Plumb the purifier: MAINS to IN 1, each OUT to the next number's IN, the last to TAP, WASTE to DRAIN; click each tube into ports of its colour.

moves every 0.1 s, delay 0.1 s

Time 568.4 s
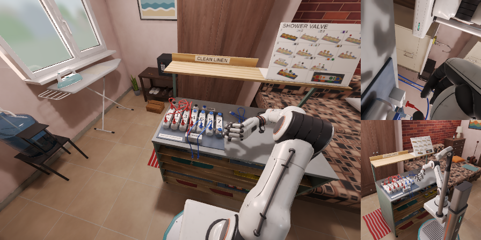C544 R570647374419534548449499414016t524540655i524593656m509562605r486558594l470556585e586562301 E514543

R512511451499521502500
R517514452499522502500
R520516455498522501500
R523517459498522501500
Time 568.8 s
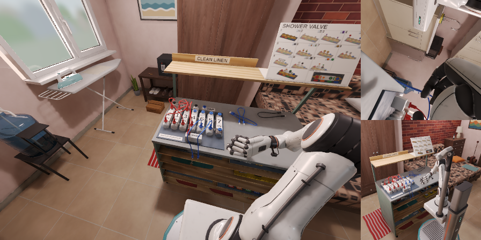C544 R576651357435532569427497432016t524540655i524593656m509562605r486558594l470556585e587554288 E514543

R526518463498522501500
R531520471498521501500
R535521480499519501500
R534518499499515501500
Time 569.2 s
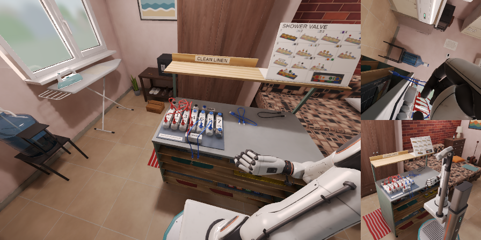C544 R591661342464532587407493464016t524540655i524593656m509562605r486558594l470556585e594552273 E514543

R530514514499512501500
R518508514499507500500
hold
hold
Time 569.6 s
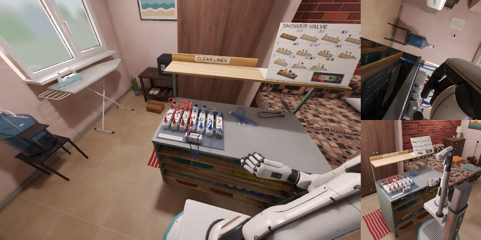C544 R602666345476532592403491478016t524540655i524593656m509562605r486558594l470556585e599556274 E514543

hold
hold
hold
R499499501
R499500502
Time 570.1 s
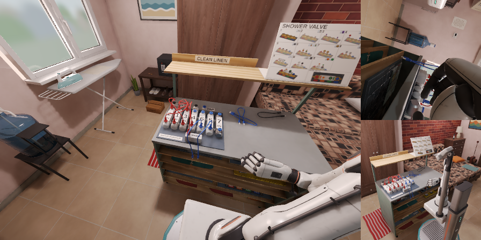C544 R602666345477532592403492478016t524540655i524593656m509562605r486558594l470556585e598555274 E514543

R499500501
hold
hold
B499504500
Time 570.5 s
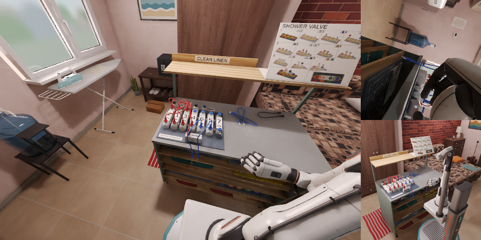C544 R602666346476532592403492478016t524540655i524593656m509562605r486558594l470556585e598555274 E514543

B497515500
B493531500
B490545500
B488552500
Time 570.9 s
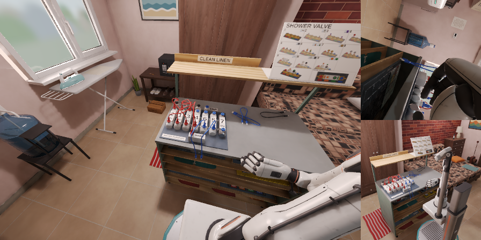C544 R601666346476532592403492477016t524540655i524593656m509562605r486558594l470556585e600556274 E513543

B488552500
B490545500
B492535500
B496519500
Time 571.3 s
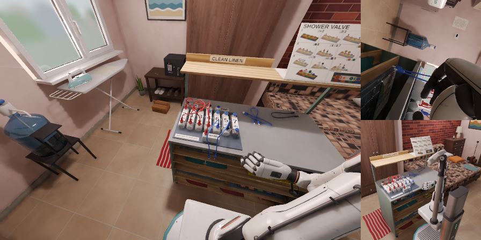C544 R602666346477532592403492478016t524540655i524593656m509562605r486558594l470556585e601555274 E514543

hold
hold
hold
hold
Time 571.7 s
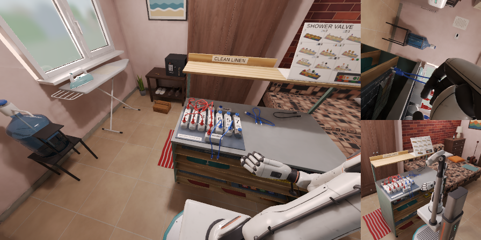C544 R602666346477532592403492478016t524540655i524593656m509562605r486558594l470556585e598555274 E514543

hold
hold
hold
R494501490500499500500t500503500i500497500
R488504479500498499500t500502499i500498499r500500499
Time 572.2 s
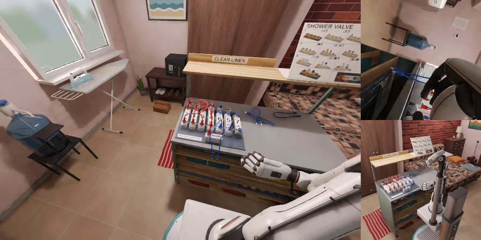C544 R602666346476532592403492478016t524540655i524593656m509562605r486558594l470556585e598555274 E514543

R482507469501496498500t501505498i501495498m500500498r500500497l500500498
R475510465501494498500t500499500i500499500m500500501r500499500l500500499
R466517470501492498500t500502499i500496499m500500499r500500499l500500499
R458523482501491497500t500499501i500500501m500500502r500500502l500500501
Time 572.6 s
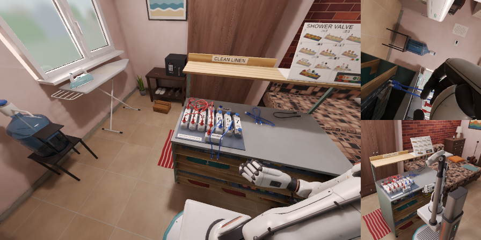C544 R592670332471532590404495472012t524543654i525590656m509562604r486557593l470556584e598554270 E514543

R458526504501490497500t500502500i500498500m499500500r500501500
R464525524501490497500t501506498i501495498m500500497r500501497l500501497
R477519537501491497500t500500501i500501500m500500501r500500501l501500500
R488512540500493497500t500499501
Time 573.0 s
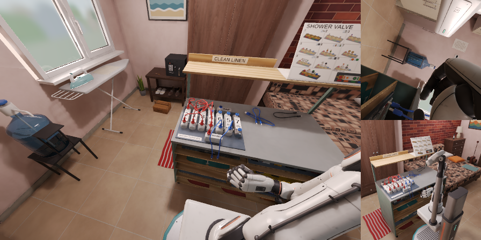C544 R576680336461530587409500459006t525546653i525586655m509562603r486558591l469556582e600559281 E514543

R492507534500495498500i499503502r500499502l500500502
R491506527500497499500l500500501
R492505519
R493504514
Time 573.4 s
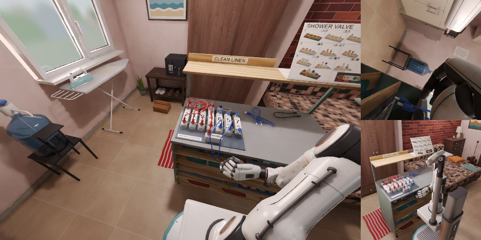C544 R571684349455531584412502452010t524544655i525590657m509561606r486557594l470556584e598563290 E514543

R497502508
Rt499499500
Rt498498500
hold
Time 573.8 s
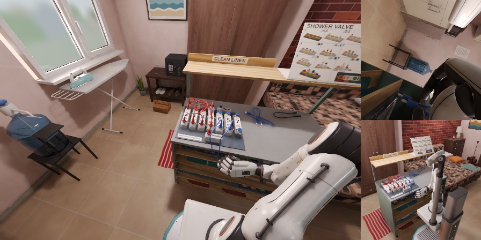C544 R570685352456531584412502453009t526545654i525590657m509561606r486557594l470556585e598563291 E514543

R499499501
R495501502t497497501
R491504503
R489505505
R490505507
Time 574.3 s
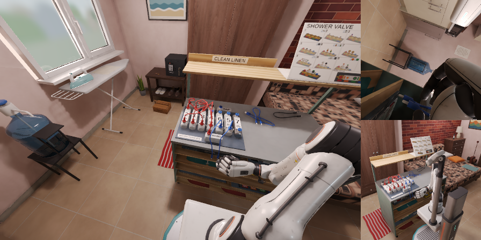C544 R568686353456531584412502453012t523542655i525590657m509561606r486557594l470556585e597564293 E514543

R492504508t501501500
R494503508
R496502507
R497501505
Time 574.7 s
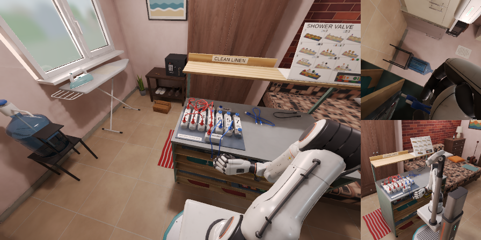C544 R565688357456531584412502453011t524543655i525590657m509561606r486557594l470556585e596565296 E514543

hold
hold
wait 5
R500500499t501505500i501495500
hold
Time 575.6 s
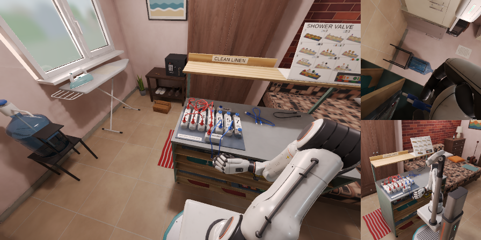C544 R564688358456531584412502453011t524543655i525590657m509561606r486557594l470556585e596565297 E514543

R500499499t500504500i500494500
Rt499503500i500495500
Rt500502500i501495500
Rt500503500i501494500
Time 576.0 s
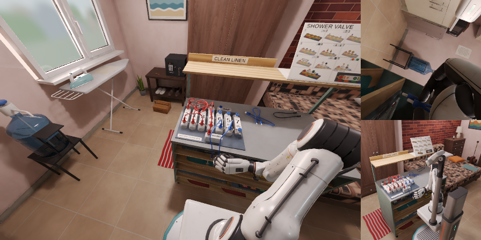C544 R564688358456531584412502453002t524549655i525583657m509561606r486557594l470556585e596565297 E514543

Rt500504499i500494499
Rt500500499i500499499
Rt501504497i501496497m500500498r500500498l500500498
Rt501508496i501493495m500499495r500500496l501500496
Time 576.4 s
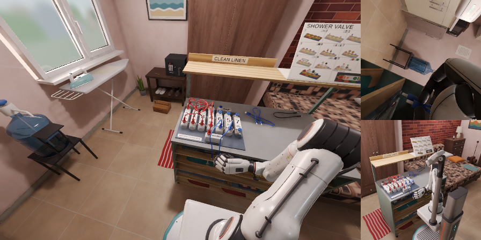C544 R564688358456531584412502453000t524550655i526580657m509561605r486557594l470556585e596565297 E514543

Rt502510495i502491495r500500496
Rt501509496m500500495r500500496l501501496
Rt501510496i502490495m500500495r500500496l501501496
Rr500501496
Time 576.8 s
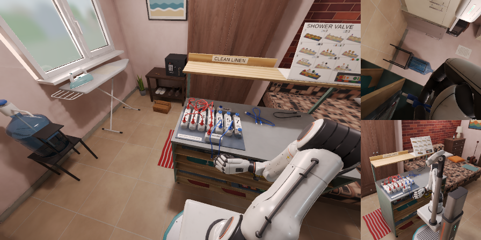C544 R564688358456531584412502453000t525551654i527579656m509561599r486557589l470556580e596565297 E514543

Rm500500496r500501496l500501497
Rm500500496r500501496l500501497
hold
Rt501505498i501495498m500500499r500500499
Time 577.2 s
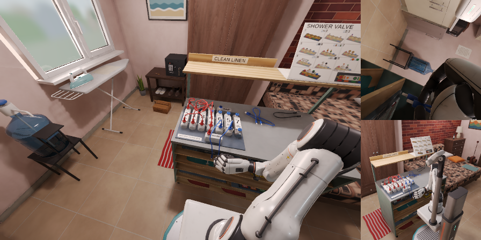C544 R564688358456531584412502453000t524551654i526579656m509561595r486557584l470558576e596565297 E514543

Rt501500500i500499500m500500503r500500502l500499502
Rt500499500i500501500m500500503
Rt500498500i500502500
Rt500498500i500503500
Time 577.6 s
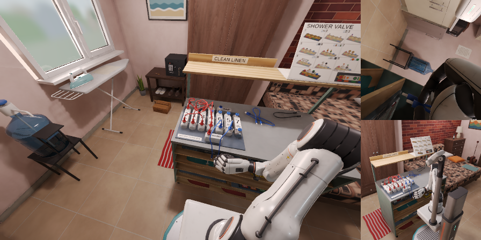C544 R564688358456531584412502453000t525550654i526580657m509561596r486557585l470557577e596565297 E514543

Rt500497500i500503500
Rt500493500i499508500m500500504r500500503l501500502
Rt500495500m500500506l501499505
Rm499501507l500499506
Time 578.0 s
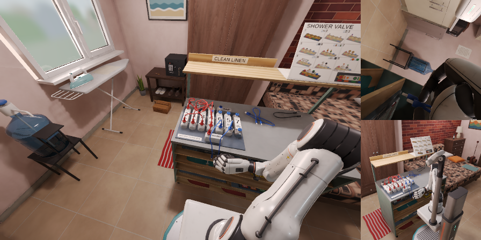C544 R564688358456531584412502453005t525546654i526584657m509561597r487557586l470557577e596565297 E514543

Ri499502500r499500503
Rm500501503r499500503
Rl501500502
Rr500500503
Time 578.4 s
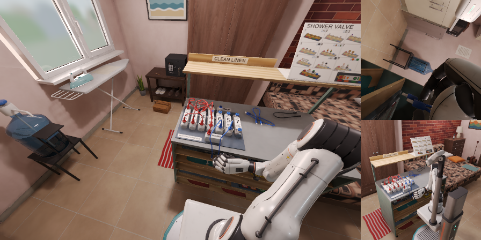C544 R564688358456531584412502453011t525543654i525590657m509562604r486557590l469556583e596565297 E514543

Rm500500501r500500503
R501499497
R504497492
R506495489
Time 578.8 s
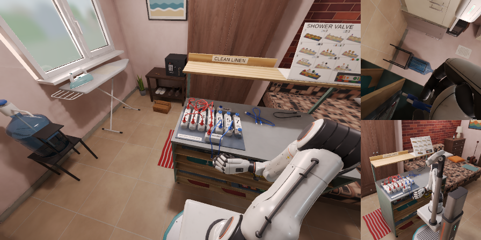C544 R565688357456531584412502453011t525543654i525590657m509562605r486557593l470556585e596565296 E514543

R506495488
R505496488
R505496488
R504496491
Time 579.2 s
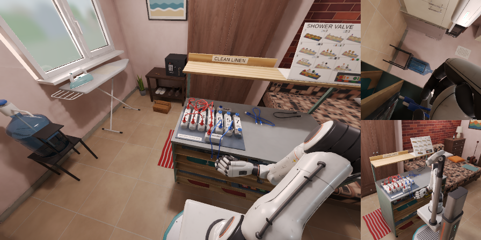C544 R567687352456531584412502453011t525543654i525590657m509562605r486557593l470556585e597564293 E514543

hold
hold
hold
hold
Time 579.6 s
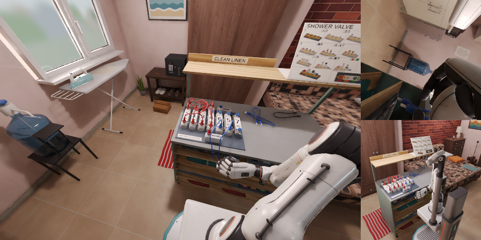C544 R568686350456531584412502453011t525543654i525590657m509562605r486557593l470556585e597563291 E514543

R494506499503500503500
R488512499507500506500
R485515502510500510500
R484514507511500511500
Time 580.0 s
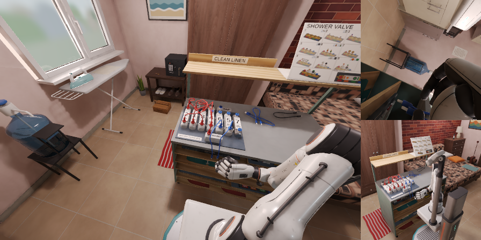C544 R566688350454525585412500453011t525543654i525590657m509562605r486557593l470556585e600567294 E514543

R487509511509500509500
R490504512506500505500
R493501512
R494500510
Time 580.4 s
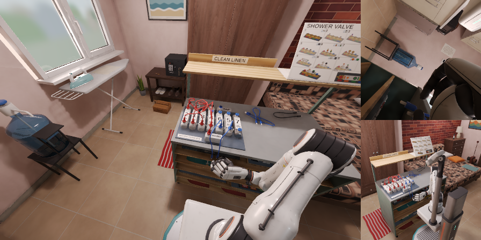C544 R560691355452507587412495452011t525543654i525590657m509562605r486557593l470556585e605582303 E514543

R497499505
R499499500500500501500
R500499499
hold
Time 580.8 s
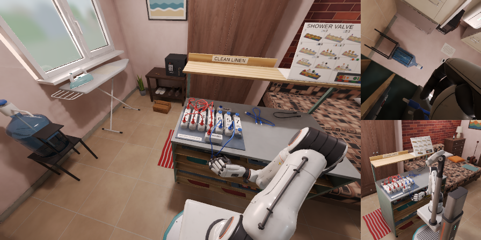C544 R559691357452507587412494452011t525543654i525590657m509562605r486557593l470556585e604582304 E514543

R499499499500500499500
R499499498498500497500
R499499498497500495500
R500498498496500494500
